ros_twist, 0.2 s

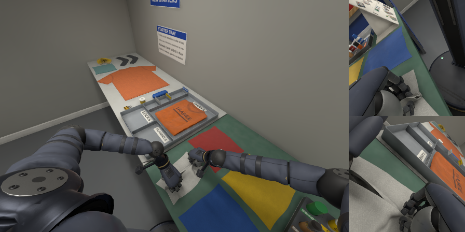R 463 66 14, 1 1 -100, 41 91 1, 6, tips 16 37 121, 20 53 123, 4 63 123, -13 62 122, -28 63 110. L 303 136 14, -1 -2 -100, 41 91 -2, 3, tips 16 -37 120, 21 -53 122, 4 -57 123, -13 -59 122, -28 -60 110. Base. Head 24 44. Camera 125 33 695, 66 29 -69, 41 -91 0

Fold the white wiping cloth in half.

right_twist: {linear: {x: 0.000, y: 0.001, z: -0.010}, angular: {x: 0.00, y: 0.00, z: 0.00}}
right_gripper: {position: 0.003}
right_thumb: {thumb_x: -0.004, thumb_y: -0.037, thumb_z: 0.017}
right_index: {index_x: 0.002, index_y: 0.005, index_z: 0.014}
right_middle: {middle_x: 0.000, middle_y: -0.005, middle_z: 0.004}
right_ring: {ring_x: 0.000, ring_y: -0.017, ring_z: -0.004}
right_little: {little_x: -0.001, little_y: -0.021, little_z: 0.000}
left_twist: {linear: {x: 0.001, y: 0.002, z: -0.005}, angular: {x: 0.00, y: 0.00, z: 0.00}}
left_gripper: {position: 0.005}
left_thumb: {thumb_x: -0.003, thumb_y: 0.030, thumb_z: 0.011}
left_index: {index_x: 0.000, index_y: -0.006, index_z: 0.009}
left_middle: {middle_x: 0.000, middle_y: 0.004, middle_z: 0.006}
left_ring: {ring_x: -0.001, ring_y: 0.018, ring_z: 0.001}
left_little: {little_x: 0.004, little_y: 0.019, little_z: -0.002}
cmd_vel: {linear: {x: 0.000, y: 0.000}, angular: {z: 0.00}}
head: {pan: 0.00, tilt: 0.00}
